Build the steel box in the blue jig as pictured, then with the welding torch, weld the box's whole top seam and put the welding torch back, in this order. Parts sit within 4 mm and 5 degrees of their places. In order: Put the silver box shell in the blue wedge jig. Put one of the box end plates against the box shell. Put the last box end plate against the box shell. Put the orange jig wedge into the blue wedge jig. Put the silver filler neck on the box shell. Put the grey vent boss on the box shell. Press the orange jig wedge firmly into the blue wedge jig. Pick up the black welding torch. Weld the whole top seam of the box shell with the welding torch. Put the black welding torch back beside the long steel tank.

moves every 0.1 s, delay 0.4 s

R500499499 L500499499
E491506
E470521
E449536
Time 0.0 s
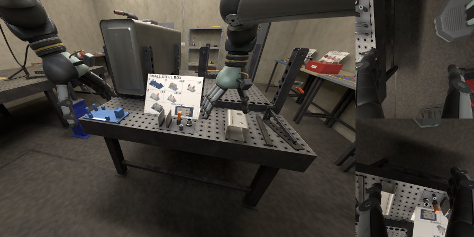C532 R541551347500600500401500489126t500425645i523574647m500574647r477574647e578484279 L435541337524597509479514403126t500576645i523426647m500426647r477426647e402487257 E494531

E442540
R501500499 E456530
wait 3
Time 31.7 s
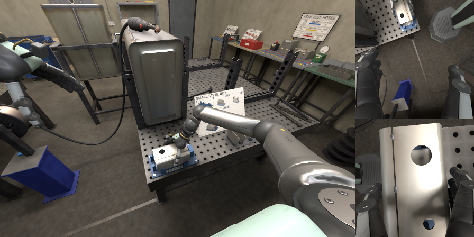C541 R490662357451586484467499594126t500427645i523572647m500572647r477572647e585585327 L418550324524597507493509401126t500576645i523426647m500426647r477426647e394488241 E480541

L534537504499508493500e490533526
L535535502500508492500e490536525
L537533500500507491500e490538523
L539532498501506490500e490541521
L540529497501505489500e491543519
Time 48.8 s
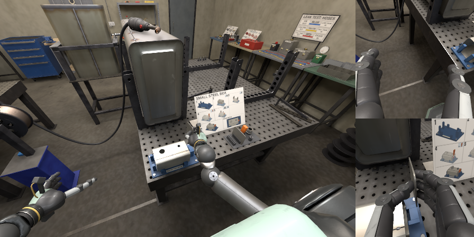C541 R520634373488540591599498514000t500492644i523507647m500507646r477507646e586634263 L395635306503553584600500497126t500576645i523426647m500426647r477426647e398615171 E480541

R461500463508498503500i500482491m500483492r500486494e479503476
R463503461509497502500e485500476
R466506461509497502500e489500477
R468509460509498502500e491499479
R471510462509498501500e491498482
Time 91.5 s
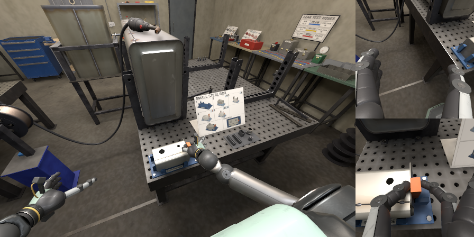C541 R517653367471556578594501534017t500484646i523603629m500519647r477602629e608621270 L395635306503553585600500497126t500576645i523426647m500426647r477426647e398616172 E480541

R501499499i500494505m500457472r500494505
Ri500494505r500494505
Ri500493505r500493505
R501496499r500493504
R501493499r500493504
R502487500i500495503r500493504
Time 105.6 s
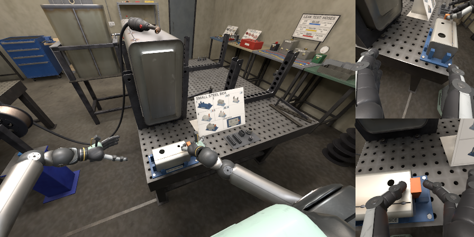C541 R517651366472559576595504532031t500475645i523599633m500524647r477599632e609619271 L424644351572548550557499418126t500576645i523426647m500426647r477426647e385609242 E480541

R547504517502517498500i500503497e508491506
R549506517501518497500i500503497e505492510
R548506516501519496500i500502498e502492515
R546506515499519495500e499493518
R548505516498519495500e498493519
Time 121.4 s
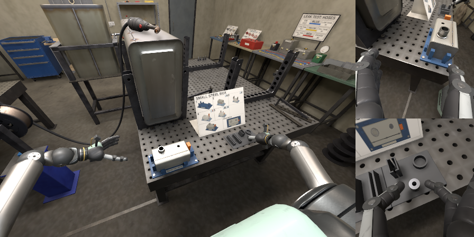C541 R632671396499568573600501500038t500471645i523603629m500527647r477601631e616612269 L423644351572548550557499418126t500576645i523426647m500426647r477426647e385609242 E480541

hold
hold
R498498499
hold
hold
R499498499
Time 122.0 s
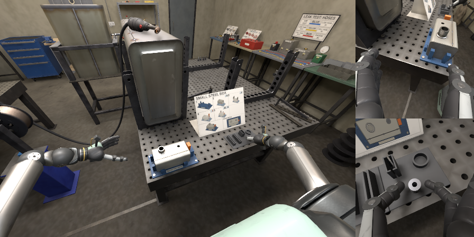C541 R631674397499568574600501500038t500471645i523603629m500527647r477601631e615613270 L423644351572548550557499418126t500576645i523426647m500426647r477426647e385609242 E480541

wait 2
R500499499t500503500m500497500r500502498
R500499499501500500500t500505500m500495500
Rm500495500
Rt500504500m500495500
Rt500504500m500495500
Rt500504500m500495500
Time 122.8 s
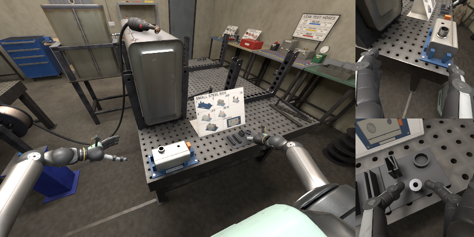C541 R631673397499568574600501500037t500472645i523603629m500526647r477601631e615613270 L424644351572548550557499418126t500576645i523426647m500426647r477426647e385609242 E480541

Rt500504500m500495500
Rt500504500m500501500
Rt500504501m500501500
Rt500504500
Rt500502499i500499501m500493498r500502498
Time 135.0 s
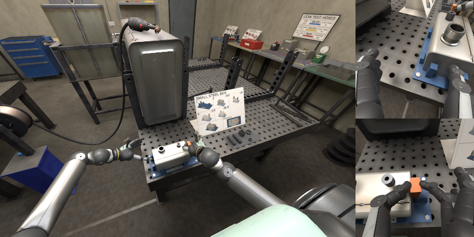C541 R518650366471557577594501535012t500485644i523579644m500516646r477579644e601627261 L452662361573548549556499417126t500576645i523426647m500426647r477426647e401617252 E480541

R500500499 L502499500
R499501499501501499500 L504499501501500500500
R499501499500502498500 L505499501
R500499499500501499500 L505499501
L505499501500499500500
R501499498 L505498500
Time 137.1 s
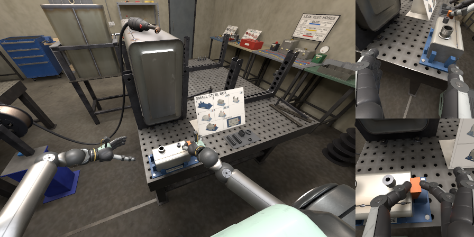C541 R518650366473558577594500533012t500485644i523578645m500516646r477578644e601627261 L430649353572547551557500418126t500576645i523426647m500426647r477426647e390613244 E480541

hold
R500501499499500500500t500525487i500499500m500461476r500499501 L500499499
R500503499t500520491m500467483
R500504499499500500500t500517493m500472486
Rt500514494m500475488
Rt500513495m500478490
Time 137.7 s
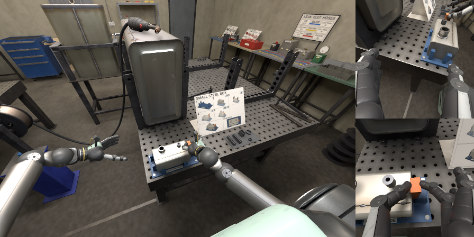C541 R518650366473558577594500533012t500485644i523578645m500516646r477578644e601627261 L423644351573547550557500418126t500576645i523426647m500426647r477426647e385609242 E480541

Rt500512495m500479491 L501499499
Rt500509497m500485494
Rt500503499m500495498
Rt500500499m500499500
R501498499t500499500m500500499
Rm500500499
R500499500t500499500m500501500
Rt500498499m500503500
Rt500494500i500508496m500506501r500508496
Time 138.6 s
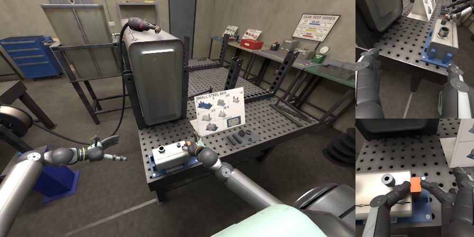C541 R517651366473559576594500533016t500484644i523577645m500517646r477577645e600628261 L423644351573547550557500418126t500576645i523426647m500426647r477426647e385609242 E480541

Rt500493500i500516491m500505500r500515492
Ri500517491m500502500r500519488
Rt500497500i500516489r500513491
Ri500511492r500511492
Ri500507494 Li500495498r500495498
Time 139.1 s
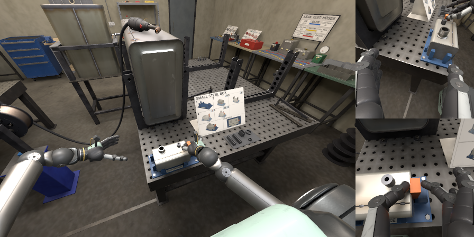C541 R517651367473559576594500533022t500481644i523579645m500521646r477579645e600628261 L423644351573547550557500418126t500576645i523426647m500426647r477426647e385609242 E480541

Rr500504496 Li500487494r500487494
Ri500501499 Li500477487r500477487
Rr500501499
Rr500502498 Li500485489r500485489
Ri500503497 Li500492493r500492493
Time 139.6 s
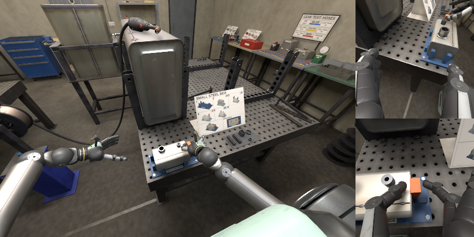C541 R517651367473559576594500533030t500475644i523602630m500523646r477601631e600628261 L423644351573547550557500418126t500576645i523425646m500426647r477425646e385609242 E480541

Rr500504496
Rr500503498 Lt500499500
R501497499i500503497 L501501499t500498500m500502500
R501485499r500504497e501498505 L501508501501499496500t500495500m500505500
R501471501501501500500e499499508 L501517503503498491500m500505500
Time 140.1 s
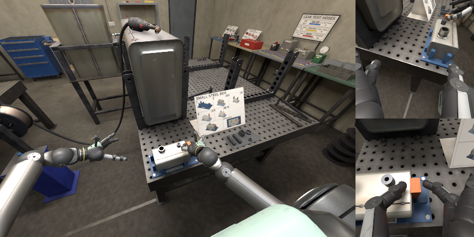C541 R517651367473559576594500533030t500475644i523601631m500523646r477599633e600628261 L423644351573547550557500418126t500576645i523400631m500426647r477400631e385609242 E480541

R505461510502503501500e493502512 L501525505505498487500t500496499m500504500
R508455518503505501500e487505516 L501530506506497484500t500497499m500504500
R510454523504506501500e483506519 L500526502506497482500t500497500m500504500
R511455524505507502500 L501519494506498482500t500497500m500504500
R513453524505507502500 L500512484506499482500t500496500m500504500
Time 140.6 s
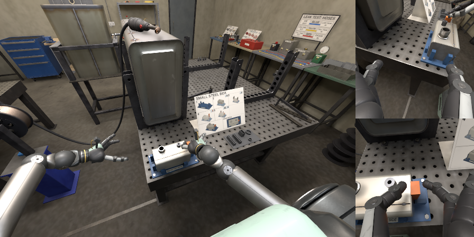C541 R518645367473558577595500533030t500475644i523600632m500523646r477602629e600627263 L423648352575541552558498419123t500572646i523398629m500431647r477398629e386611243 E480541

R513453522505506501500 L499506476506501483500m500504500e501494511
R513452520505506500500 L495500464506504484500t500497500m500504500e494493503
R513453519505506500500 L493494455506507485500t500497500m500504500e489493496
R514450519505505501500 L493491448505510486500t500497500m500504500
R515451518504504500500 L494489446504513489500t500497500m500504500
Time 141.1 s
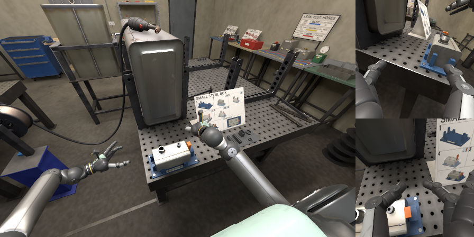C541 R523621379481552583598501522030t500475644i523600632m500523646r477601630e590631271 L424659351581509558559487420112t500567645i523398629m500437647r477398629e393612251 E480541

R514452517504504500500 L494488448505514492500t500497500m500504500
R515450517504504500500 L495489450506515493500t500497500m500504500
R516451517503504501500 L497491461505512495500t500496500m500504500
R516452517502503501500 L499493474503508497500m500504500
R517450518502503501500e478471541 L500495485502505498500t500496500m500504500
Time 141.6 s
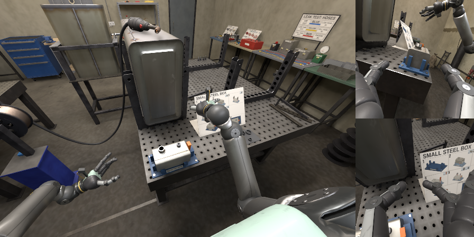C541 R531596390488545589599500513030t500475644i523600632m500523646r477601630e566634283 L420656328587483547544481412101t500562645i523398629m500443647r477398629e387608247 E480541

R516451518502503501500e486468540 Lm500504500
R516452518502503500500e495466539 L502499499t500496500m500505500
R516453517502503500500 Lt500496500m500505500
R516452517502503501500 Lt500496500m500505500
R515452517502502501500 Lt500496500m500505500
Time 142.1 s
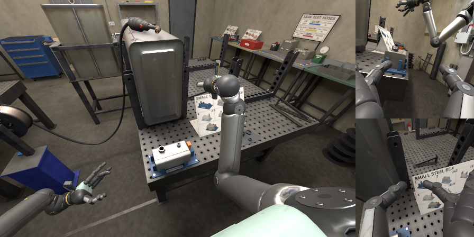C541 R538569400493540591600501507030t500475644i523600632m500523646r477601630e548623303 L417653311592474530527485405091t500558645i523398629m500449647r477398629e380602243 E480541

R515453516503502500500 Lt500496500m500505500
R514454515503502500500 Lt500496500m500505500
R512464511503502500500 Lt500496500m500505500
R508475507 Lt500495500m500505500
R505488503 Lm500505500
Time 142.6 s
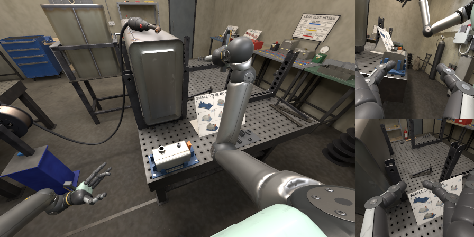C541 R546544410497537593600502503030t500475644i523600632m500523646r477601630e547604322 L417653310592473529526485405079t500553645i523398629m500456647r477398629e380602243 E480541

Lt500496500m500505500
R501499498 Lt500496500m500505500
Lm500505500
Lt500496500m500505500
Lt500496500m500505500
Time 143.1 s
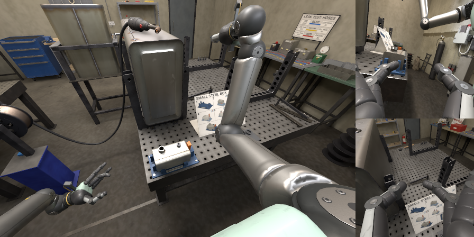C541 R551527416499534594600501500030t500475644i523600632m500523646r477601630e550591330 L418653310592473529526485405067t500547645i523398629m500463647r477398629e380602243 E480541

Lt500496500m500505500
Rt500494502i500500499m500506502r500498501 Lt500495500m500506500
Rt500478505i500493505m500522504r500491507 Lt500495500m500506500
Rt500461504i500483511m500534503r500484511 Lt500495500m500506500
Rt500456498i500479511m500543498r500480511 Lt500495500m500506500
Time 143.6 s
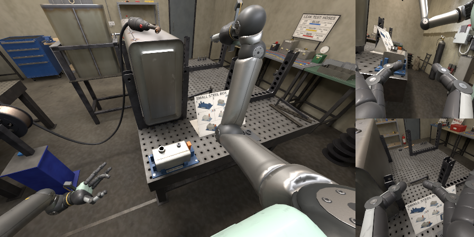C541 R551527416499534594600501500030t500475644i523600632m500523646r477601630e550591330 L418653310592473529526485405056t500543645i523398629m500469647r477398629e380602243 E480541

Rt500468496i500485507r500486507 Lt500495500m500506500
Rt500481495m500518496 Lt500494500m500506500
Rt500491497i500498500r500496501 Lt500494500m500506500
Rr500498500 Lt500494500m500506500
Rt500498499 Lt500494500m500506500
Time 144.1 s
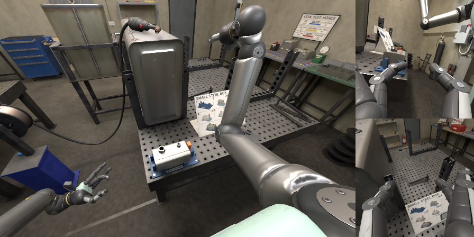C541 R551527415499534594600501500095t500443650i523582644m500556650r477583644e550591330 L418653310592473529526485405040t500536645i523398629m500478647r477398629e380602243 E480541

R501498499 L501498499t500494500m500506500
R501494499e503495500 L501494499t500494500m500506500e501496501
R501488499e503489500 L501487499t500494500m500506500e501489501
R501481498e502482500 L501481499t500494499m500505499e501482502
R501475498e501476501 L501475499t500494499e500478501
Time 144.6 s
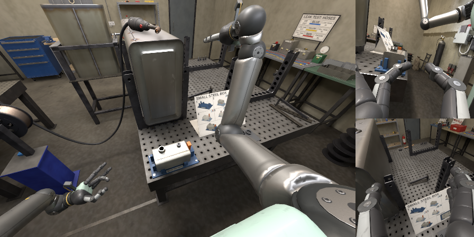C541 R551527415499534594600501500126t500425645i523574647m500574647r477574647e550591330 L418653310592473529526485405024t500528646i523398629m500487647r477398629e380602243 E480541

R501473498e501474502 L501473498t500494500m500502500e499476500
R500474499e502475502 L500474498t500495500m500501500e500477501
R500478499e502478501 L501477499t500495500e501479503
R501479499e502480500 L501478500t500495500e502480503
R501480499e502480500 L501479499t500495500e502480503
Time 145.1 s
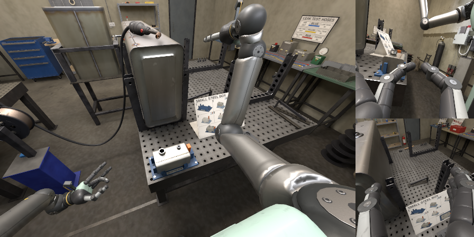C541 R551527416499534594600501500126t500425645i523574647m500574647r477574647e550590330 L418652310592473529526485405008t500520645i523398629m500495646r477398629e379602242 E480541

R501479498e502480500 L501478499t500495500e501480503
R501479498e502480500 L501479499t500495500e502480503
R501479498e502480500 L501479499t500495500e502480503
R501479499e502479500 L501478499t500498499m500502499e502479503
R501480499e502480499 L501479499t500491496i500502502m500515493r500502502e503480504
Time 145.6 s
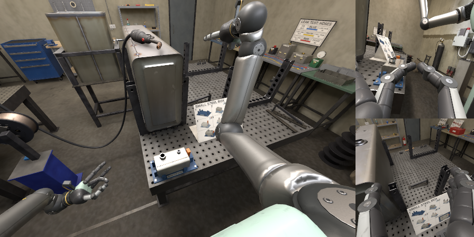C541 R551526416499534594600501500126t500425645i523574647m500574647r477574647e550589331 L418651310592473529526485405000t500513645i523398629m500496647r477398629e379602241 E480541

R501484499e503484498 L501484498t500497498i500506505m500507497r500506505e505482506
R501491498e503491498 L501491499i500506505r500506505e504489506
Re502498499 L501497499i500506505m500505498r500506505
R501499499 Li500506504m500504498r500506504
Li500506504r500506504
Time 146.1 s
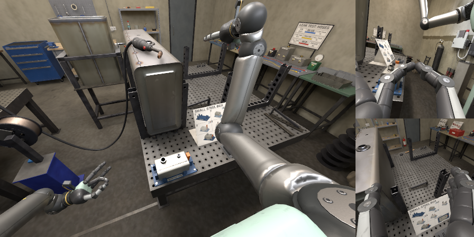C541 R551526416499534594600501500126t500425645i523574647m500574647r477574647e550590330 L417651310592473529526485405000t500509645i523398629m500496647r477398629e379602241 E480541

Lt500497499
hold
Lt500498499 B501498503
B502490512
B504479524
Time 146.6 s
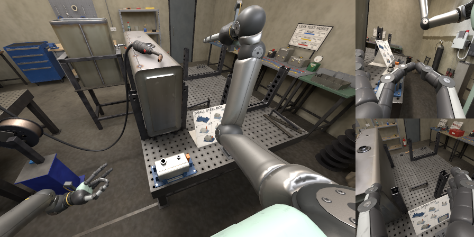C541 R551528416499534594600501500126t500425645i523574647m500574647r477574647e551591330 L418653310592473529526485405000t500510645i523408637m500496646r477408637e380602242 E480541

B507468537
B510459547
Lm500504498 B512452556
B514444565
B515440570
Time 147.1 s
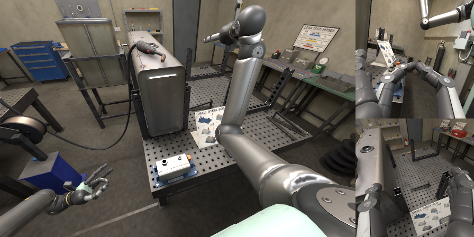C541 R551527416499534594600501501126t500425645i523574647m500574647r477574647e552591331 L418653311592473529526485405000t500510645i523409638m500496646r477409638e382602243 E480541

B517436576
B517436576
B517434578
B516436575
B516440570
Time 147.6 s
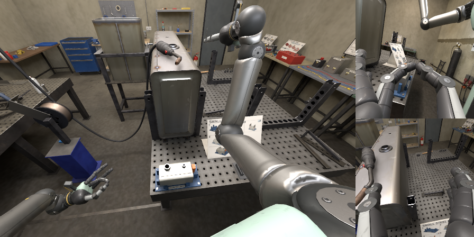C541 R551527416499534594600501501126t500425645i523574647m500574647r477574647e551591330 L418653311592473529526485405000t500510645i523409638m500496646r477409638e380602243 E480541

B514446564
Lm500503498 B512452557
B509460547
B507469536
Lt500498499 B504480524
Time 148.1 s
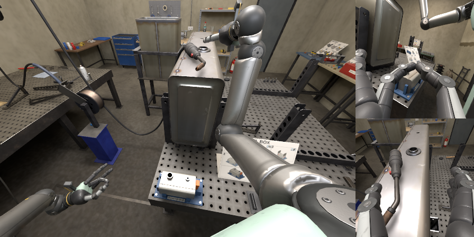C541 R551528416499534594600502500126t500425645i523574647m500574647r477574647e550591330 L417653310592474529526485405000t500510645i523409638m500496646r477409638e379602242 E480541

B502491511
hold
hold
hold
hold
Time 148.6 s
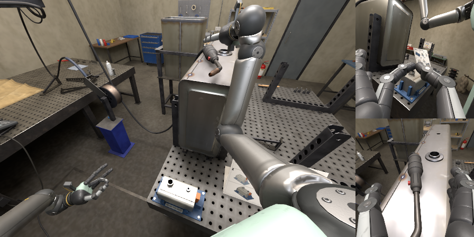C542 R551528415499534594600502500126t500425645i523574647m500574647r477574647e549591329 L417653310592474529526485405000t500510645i523409638m500495646r477409638e379602241 E480541

hold
hold
hold
hold
hold
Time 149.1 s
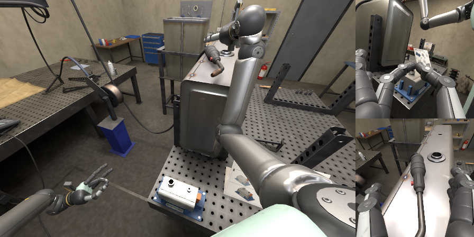C541 R551527415499534594600501500126t500425645i523574647m500574647r477574647e551591330 L418653310592473529526485405000t500510645i523409638m500495646r477409638e380602242 E480541

R501501512497503500500t500501500i500499500m500499500r500499500
R504504527493506499500t500504500i500496500m500496500r500496500
R507510539490506499500t500508500i500493500m500492500r500492500 Lt500499499
R507516545488504500500t500510500i500491500m500490500r500490500
R504522545487500501500t500510500i500490500m500490500r500490500
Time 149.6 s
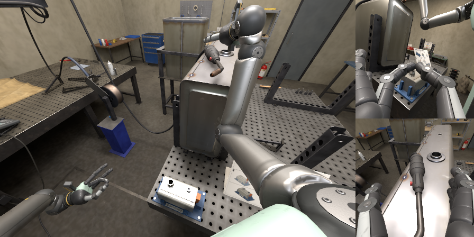C541 R551527415499534594600501500126t500425645i523574647m500574647r477574647e551591330 L418653310592473529526485405000t500510645i523409638m500495646r477409638e380602242 E480541

R501526542488496501500t500508500i500491500m500496500r500496500 Lt500498499
R499529539490494502500t500506500i500496500m500496500r500496500
R499530537491495502500t500501500i500501500m500499500r500500499
R500527531494497501500t500499500i500499500m500497500r500497500
R501522524496499500500t500497500i500499500m500499500r500499500
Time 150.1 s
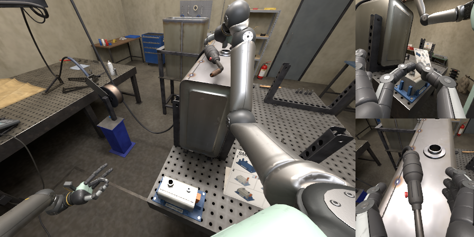C541 R553535436506551586600500493109t500435645i523563647m500562647r477562647e559578335 L417653310592473529526485405000t500510644i523409638m500496646r477409638e380602242 E480541

R500518518t500501499i500497500m500498500r500498500
R500512513499500500500t500502500i500499500m500499500
R500507506t500507500i500497500m500497500r500496500
Rt500502500i500499500m500499500r500499500
Rt500503500i500499500m500498500r500498500
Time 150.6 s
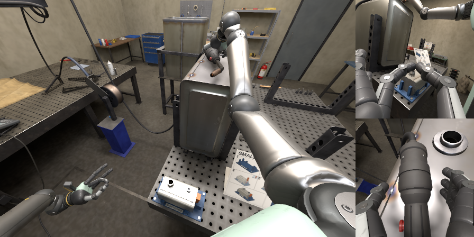C541 R553550455500564577600501500102t500438646i523559647m500559647r477559647e559566337 L418653310592473529526485405000t500510644i523409638m500496646r477409638e380602242 E480541

Rt500499500m500501500r500501500
hold
Rm500501500
Rt500503500i500497500m500496500r500496500 Lm500504499
R499499498t500505500i500496500r500495500
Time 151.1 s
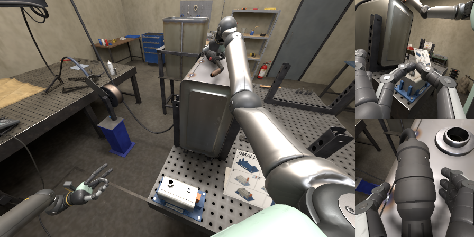C541 R553554459500565576600501499096t500442645i523557647m500556647r477556647e559563338 L418653310592473529526485405000t500510644i523409638m500496646r477409638e380602242 E480541

R499500498499500501500i500496500m500495500r500495500
Ri500495500m500495500r500495500
Ri500495500m500495500r500495500
Rt500502499i500495500m500495500r500495500
Rt500503499i500495500m500495500r500495500
Rt500503500i500495500m500495500r500495500
Rt500504500i500495500m500495500r500495500
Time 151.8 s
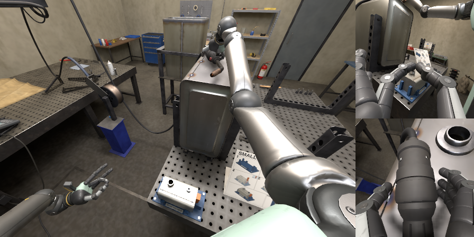C541 R552554459499565576600502499088t500446645i523552647m500552647r477551646e559562338 L418653310592473529526485405000t500510644i523409638m500496646r477409638e380602242 E480541

Rt500504500i500495500m500495500r500495500
Rt500505500i500495500m500495500r500495500
Rt500505500i500500499m500501500r500495500
Rt500504500i500501500m500501500r500495500
Rt500504500r500495500
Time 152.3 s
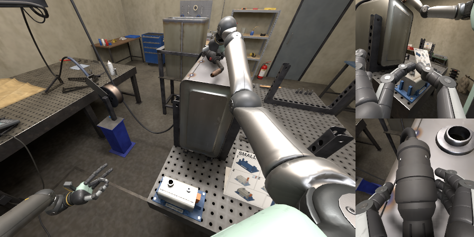C541 R552554459499565576600502499078t500449645i523545647m500545647r477544646e559562338 L418653310592473529526485405000t500510644i523409638m500496646r477409638e380602242 E480541

Rt500505500r500495500
Rt500505500r500499500
Rt500501500
Rt500512499i500493500m500493500r500493499
Rt500525496i500486499m500486499r500486498
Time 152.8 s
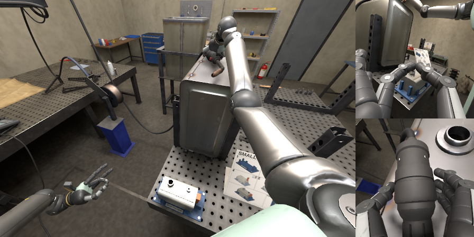C541 R552554459499565576600502499072t500455645i523544647m500544647r477537647e559562338 L418653310592473529526485405000t500510644i523409638m500496646r477409638e380602242 E480541

Rt500533491i500482498m500481498r500481496
hold
R501498497t500534490i500481497m500480497r500480496
Rt500533491
hold
R501498496
hold
R501496496
R501487496
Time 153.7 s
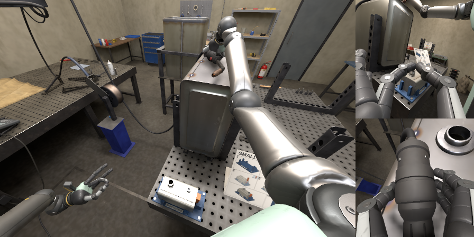C541 R552554459499565576600502499066t500459645i523542647m500543647r477535646e559563337 L418653310592473529526485405000t500510644i523409638m500496646r477409638e380602241 E480541

R501476496
R501468496
R500466494502500500500
R500474490
R499483491
